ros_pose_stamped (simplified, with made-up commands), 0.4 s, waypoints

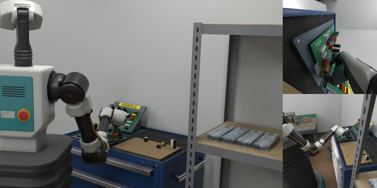R 623 -259 24, 69 -33 -64, 45 89 3, 19, tips 16 23 125, 15 70 126, 7 44 67, -10 41 60, -22 41 54. Base. Camera -1264 -537 590, 98 8 -18, 8 -100 3
pose: {position: {x: 0.6232, y: -0.2589, z: 0.0236}, orientation: {x: 0.215, y: 0.881, z: -0.086, w: 0.413}}
gripper: {position: 0.0190}
thumb: {thumb_x: 0.0165, thumb_y: 0.0230, thumb_z: 0.1249}
index: {index_x: 0.0147, index_y: 0.0705, index_z: 0.1259}
middle: {middle_x: 0.0067, middle_y: 0.0435, middle_z: 0.0674}
ring: {ring_x: -0.0098, ring_y: 0.0411, ring_z: 0.0602}
little: {little_x: -0.0220, little_y: 0.0406, little_z: 0.0543}
base: {forward: 0.0000, left: 0.0000, turn_left: 0.000}

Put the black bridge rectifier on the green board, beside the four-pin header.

pose: {position: {x: 0.6116, y: -0.2767, z: 0.0470}, orientation: {x: 0.219, y: 0.892, z: -0.078, w: 0.388}}
gripper: {position: 0.0235}
thumb: {thumb_x: 0.0157, thumb_y: 0.0196, thumb_z: 0.1241}
index: {index_x: 0.0149, index_y: 0.0730, index_z: 0.1253}
middle: {middle_x: 0.0067, middle_y: 0.0435, middle_z: 0.0735}
ring: {ring_x: -0.0098, ring_y: 0.0411, ring_z: 0.0640}
little: {little_x: -0.0221, little_y: 0.0406, little_z: 0.0574}
base: {forward: 0.0000, left: 0.0002, turn_left: 0.000}
